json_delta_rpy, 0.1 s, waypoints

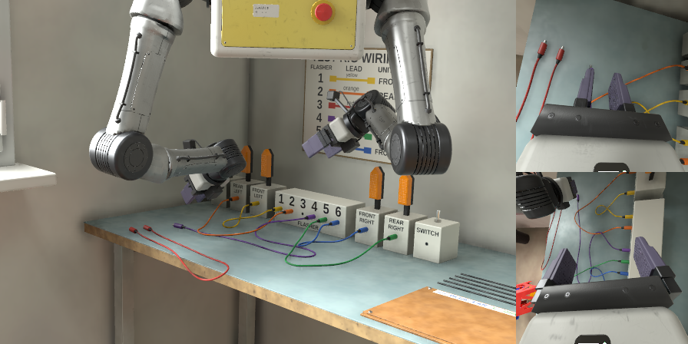R 239 -119 227, 41 68 -61, 80 -59 -12, 94. L 311 197 92, 57 51 -65, 67 -74 1, 27. Base. Camera -1452 138 456, 98 -6 -17, -6 -100 2

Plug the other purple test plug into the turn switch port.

{"right": {"position": {"x": 0.2, "y": 0.1, "z": 0.1}, "rotation": {"roll": -0.4, "pitch": 0.3, "yaw": 0.2}}, "left": {"position": {"x": -9.4, "y": 9.8, "z": -16.9}, "rotation": {"roll": -0.4, "pitch": 0.6, "yaw": 8.0}}, "base": {"forward": -0.1, "left": -0.1, "turn_left": 0.0}}
